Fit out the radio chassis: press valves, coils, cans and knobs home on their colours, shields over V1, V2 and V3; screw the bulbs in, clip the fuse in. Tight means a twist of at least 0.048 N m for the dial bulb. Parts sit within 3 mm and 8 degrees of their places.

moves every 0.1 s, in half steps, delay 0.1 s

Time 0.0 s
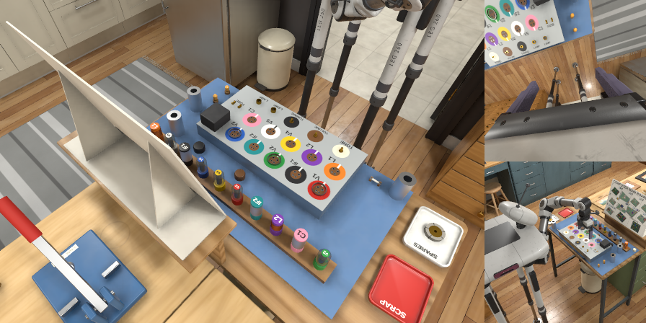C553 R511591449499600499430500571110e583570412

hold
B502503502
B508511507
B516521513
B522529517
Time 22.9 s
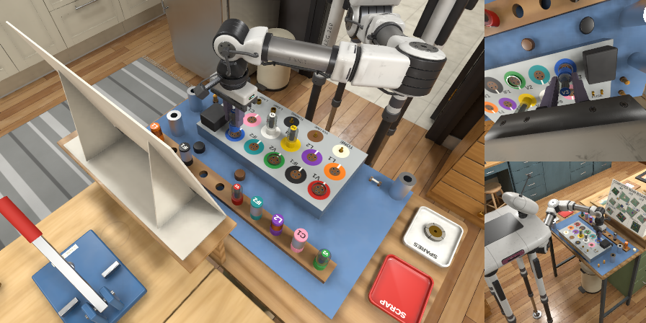C553 R493648391499600499425500566026e581596377

hold
R500514500
R500528500
R500532500
R500530500
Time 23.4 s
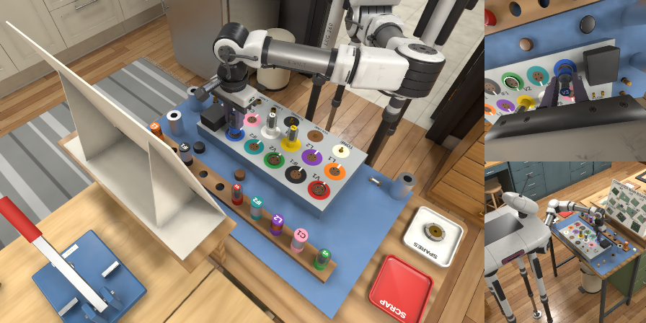C553 R493651391499600500425500566026e581597376

R500532500
R498534499
R498530499
hold
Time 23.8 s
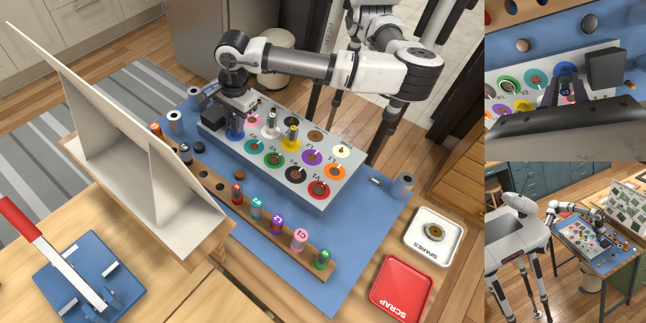C553 R493654391499600499425500566026e581599376

hold
R500514500
R500502500501500498516
R500500500
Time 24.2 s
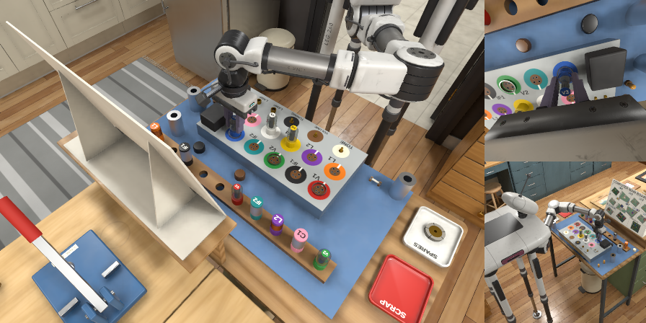C553 R493654391499600499425500566026e581598376

hold
hold
hold
hold
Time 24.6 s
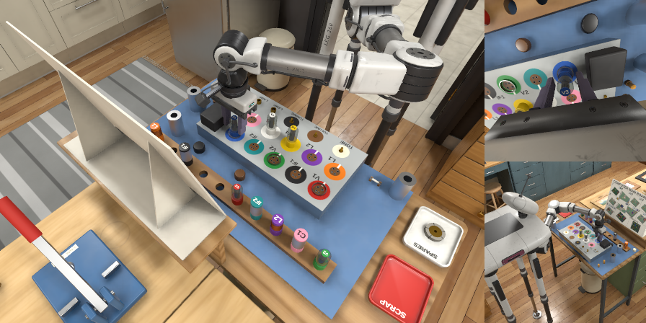C553 R493654391500600500425500566042e581599376

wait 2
R500482500
R500462497
R501440493
R501434483
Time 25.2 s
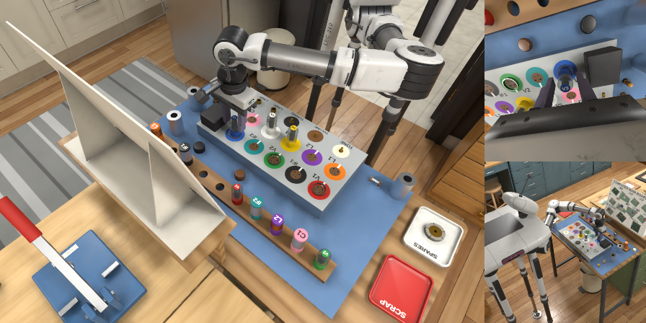C553 R493649391500600500425500566042e581595377

R503452457
R504480430
R504504407
R504516397
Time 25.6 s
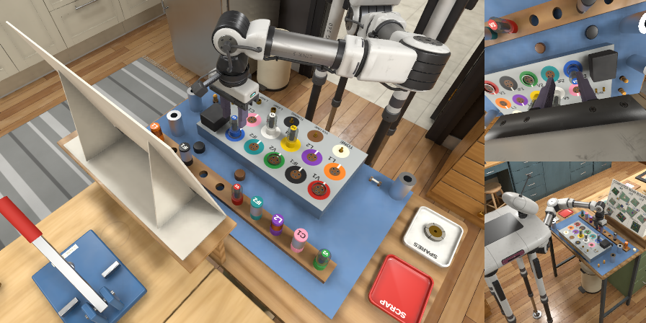C553 R494641380500600500425500566042e582594377

R504526394499500502500
R505534395
R506534398
R502530406
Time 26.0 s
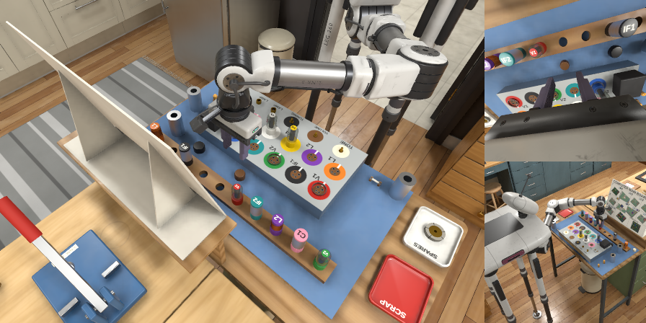C553 R495646358499600500425499566042e582599376

R501522430
R502514456
R500506480
R499502492
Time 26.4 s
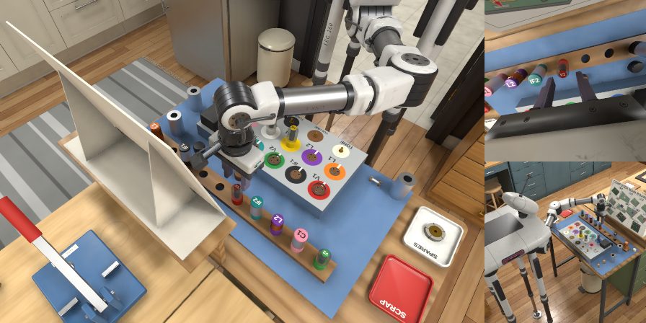C553 R496650345499600500425499566042e579602376

R498502499
hold
hold
hold
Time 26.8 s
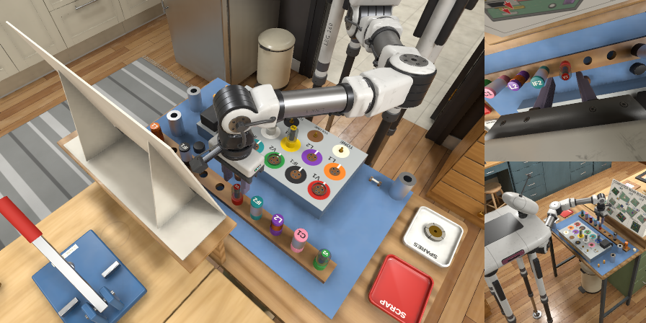C553 R496651344499600500425500566042e579602376

R502514501
R502532501
R500546500
R498550499
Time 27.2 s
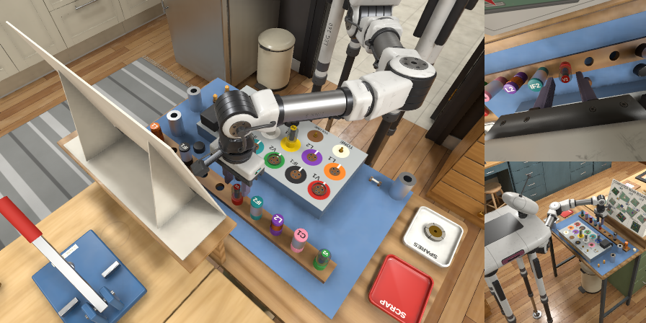C553 R496655345499600499425500566042e580603375

R500542500
R500528500
R500514500
hold
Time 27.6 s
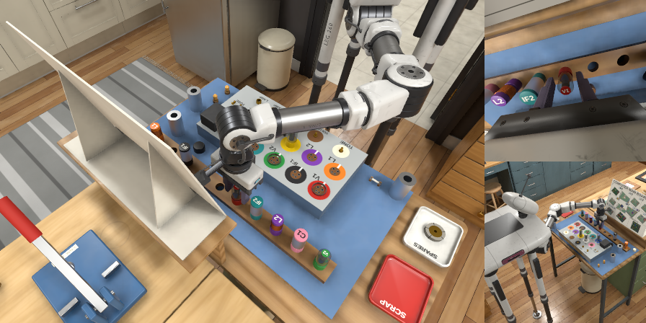C553 R496663344499600500425500566042e580607375

hold
R500498500500500500460
hold
hold
hold
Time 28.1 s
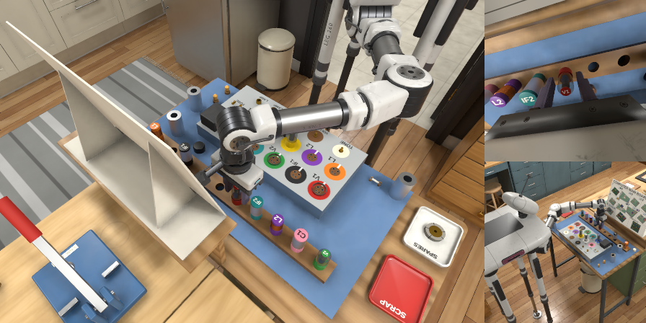C553 R496663344499600500425500566032e580608375

hold
hold
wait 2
R502484501
R504464501
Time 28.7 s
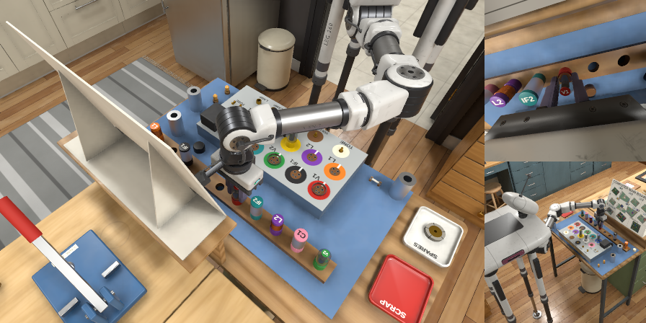C553 R496663344499600500425500566026e580607375

R517438501
R534422501
R560426504
R580442504
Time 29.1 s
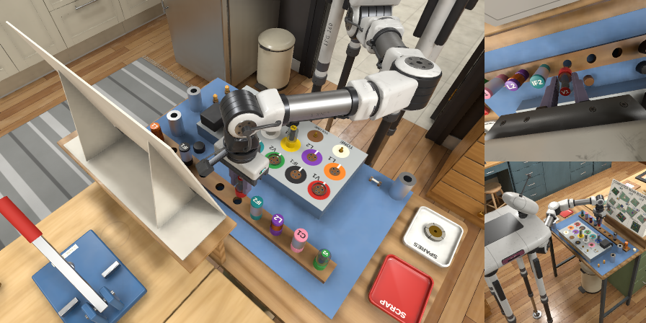C553 R499651345499600499425500566026e583602375

R594468502
R602490503501500498500
R605506505
R603514504
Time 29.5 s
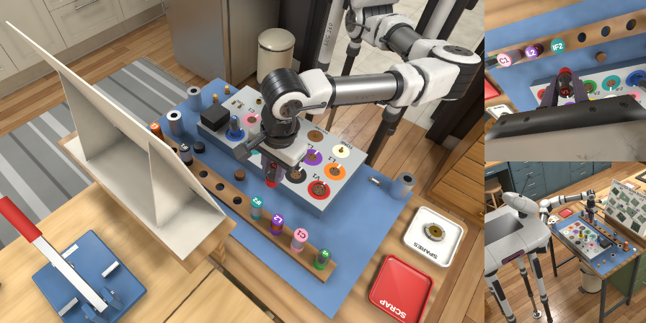C553 R518643346499600499425500566026e601598377

R599518503
R589520503
R566516503
R542510502
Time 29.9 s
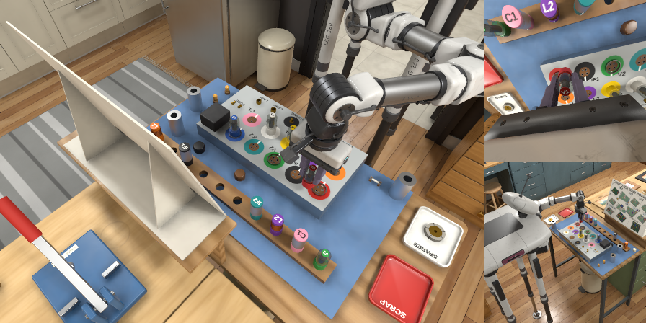C553 R539647347499600499425500566026e620600382

R519504502
hold
hold
hold
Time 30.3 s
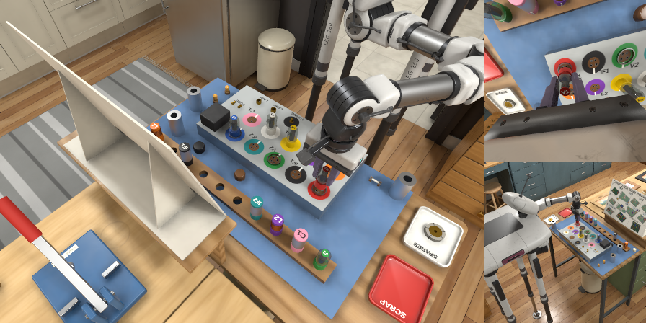C553 R545648347500600499425500566026e625601384

R501508498
R501518498
R500518500
R500514500
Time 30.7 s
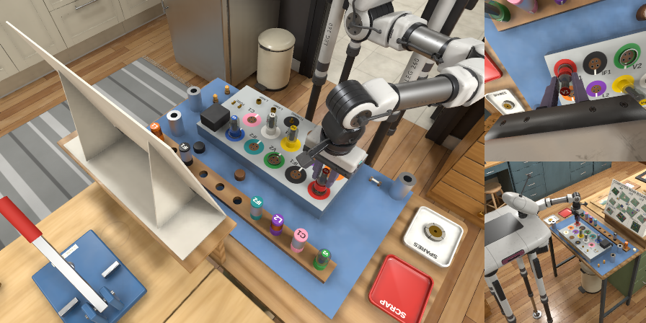C553 R545651347500600499425500566026e625602384

R500518500
R500526500
R500532500
R500534500
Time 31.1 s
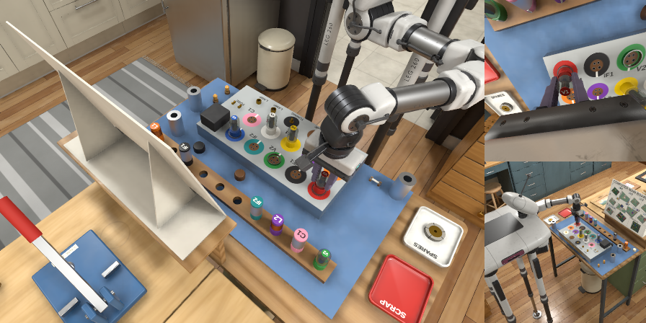C553 R545653347499600499425500566026e626604384

R500532500
hold
hold
R500514500
R500502500501502498516
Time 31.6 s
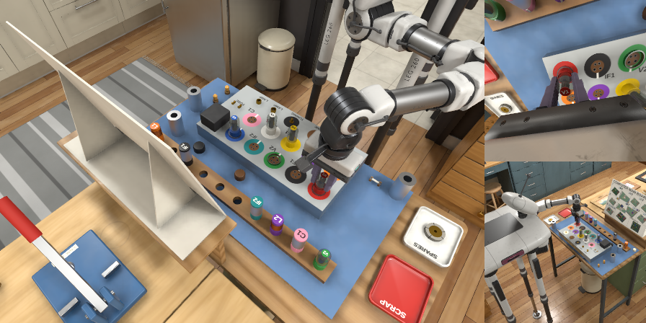C553 R545654347499600499425500566026e626604384

R500500500
hold
hold
hold
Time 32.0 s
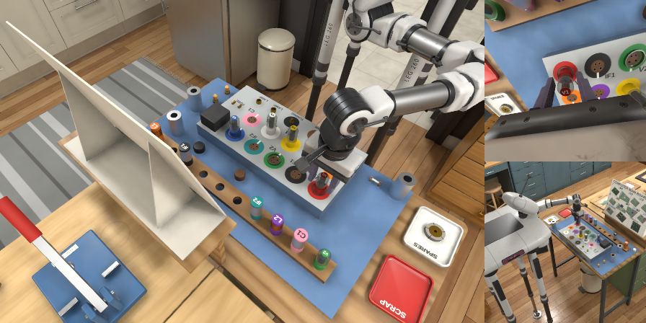C553 R545654347500600499426501567042e626604384

hold
R500484500
R500466500
R500444497500498500500
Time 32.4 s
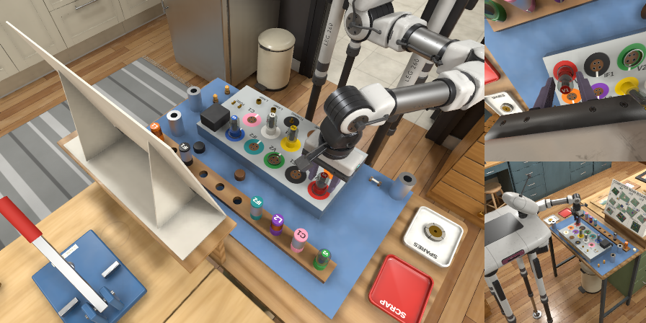C553 R545651347500600499426501567042e625602384

R500434487500496500500
R497448465500492500500
R495474441500486500500
R491500420500480500500
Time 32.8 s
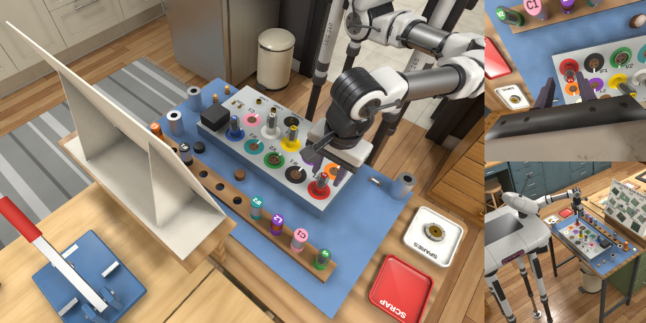C553 R544640340500600499422500562042e621597383

R491514407500476500500
R490526401499476502500
R490534401499476502500
R492536405498478499500
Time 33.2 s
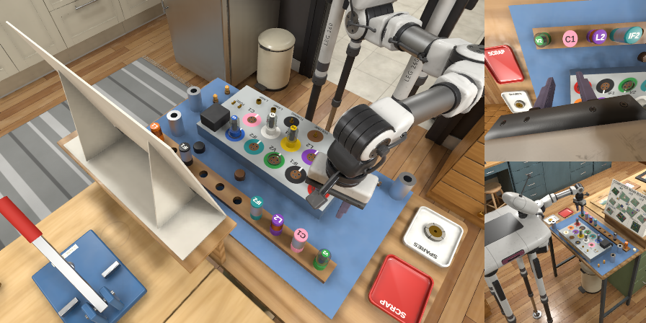C553 R542645320499600500412499548042e609600378

R492532413498480499500
R495524435497484500500
R496516459497490500500
R498508480
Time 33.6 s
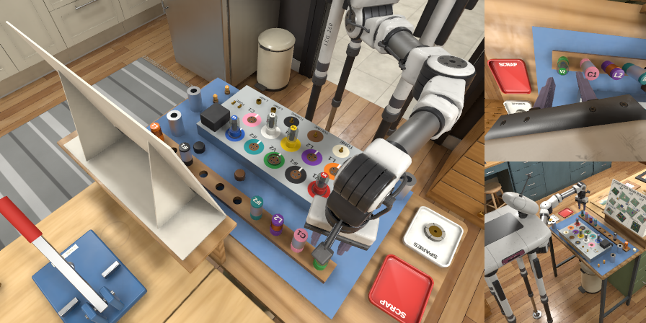C553 R541650306500600500407500537042e597603375

R499504494498498499500
hold
R500500500
R500502500
R498516499
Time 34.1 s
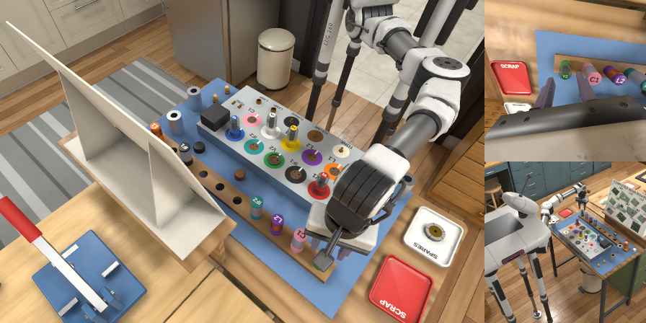C553 R541651306500600499407500536042e596603375

R500532500
R500546500
R501550498
R501542498
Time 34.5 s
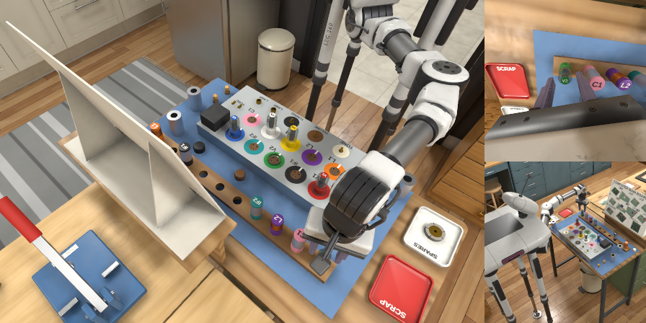C553 R541658305500600499407500537042e597607375

R500530500
hold
R500504500
hold
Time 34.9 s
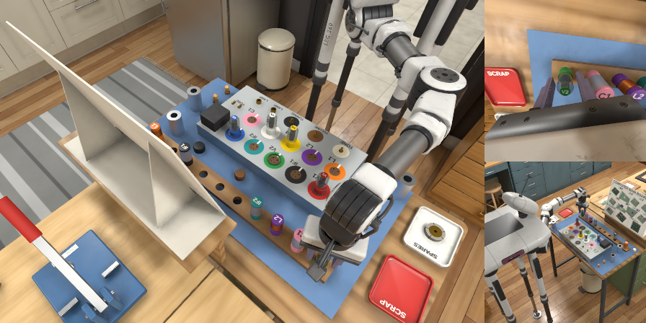C553 R541663305500600499407500537042e598609375

R500500500502500501460
hold
R500500500500500500500
hold
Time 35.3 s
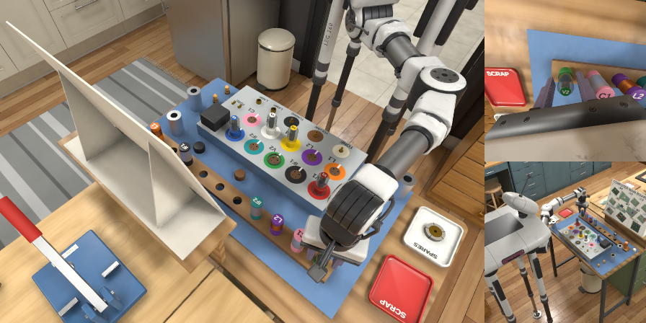C553 R541663305500600500407500537035e598609375

hold
hold
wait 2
R500482500
R500460500
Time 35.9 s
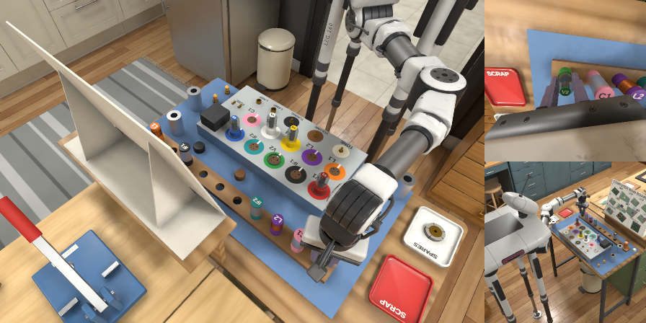C553 R541662305500600500407500536026e598609375

R499432504
R497412510
R489406530
R482416552
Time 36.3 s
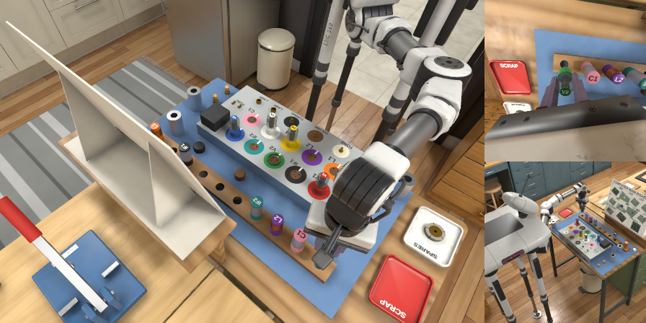C553 R540645308500600499407500536026e597600376

R474444576
R468472594
R465496604
R463508606
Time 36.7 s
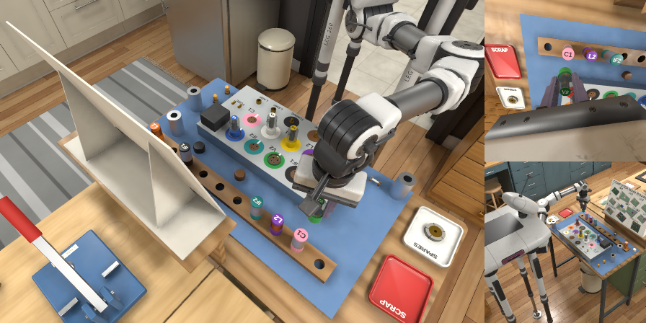C553 R534637327500600499407501536026e605595378

R465518604
R466526603
R466532603
R464532601503498500500
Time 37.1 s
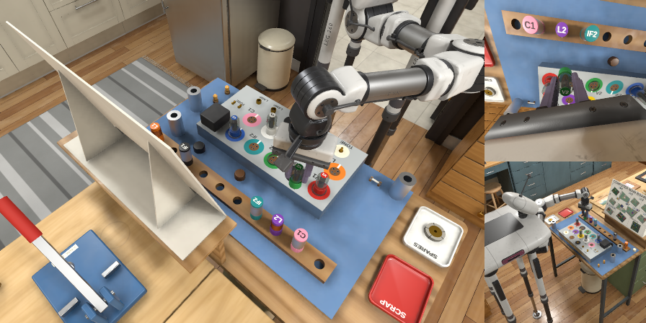C553 R526642348500600499407500537026e609596379

R466528600
R467524591
R477516568
R484510543
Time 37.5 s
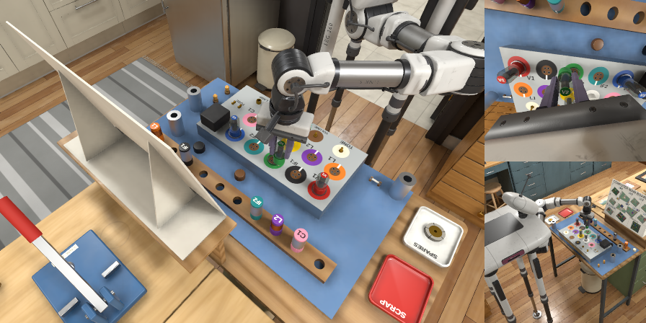C553 R520647367500600499407500536026e608596379

R492504519
R498502506
hold
R500500500
R500502500
R500510500
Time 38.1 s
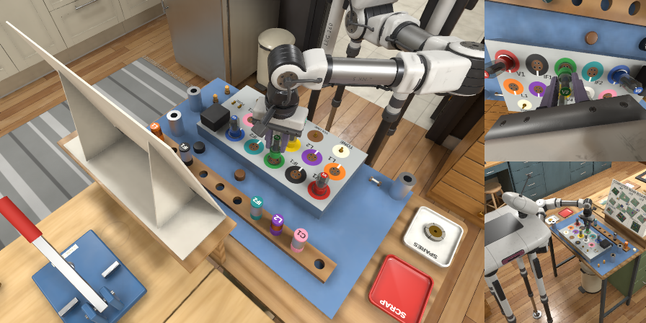C553 R519648369500600500407500536026e607597379

R500520500499502502500
R500526500
R500526500
R500524500
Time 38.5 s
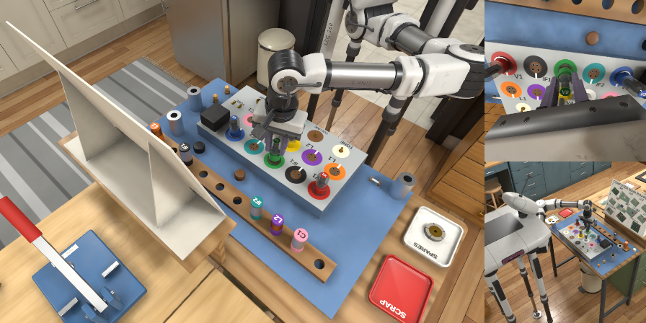C553 R519651369499600499407500537026e608598378

R500528497
R500530497
R500532497
R498528499
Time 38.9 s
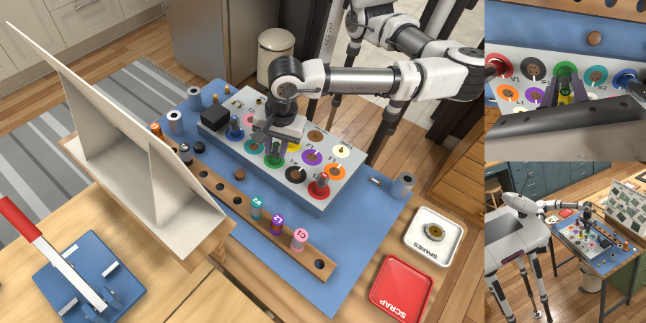C553 R519654369499600499407499537026e608600378

hold
hold
R501514498
R501502498500500500516
R501500498
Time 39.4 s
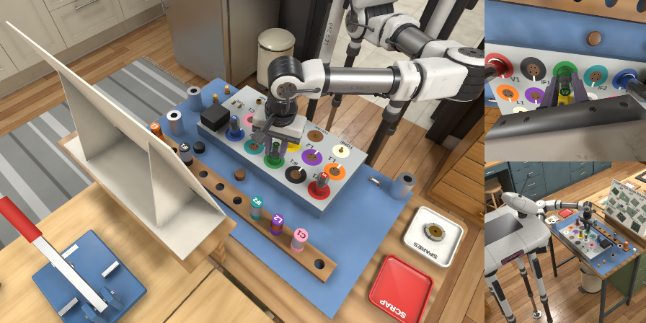C553 R519654369499600499407499537026e608600378

hold
hold
hold
hold
R500484500
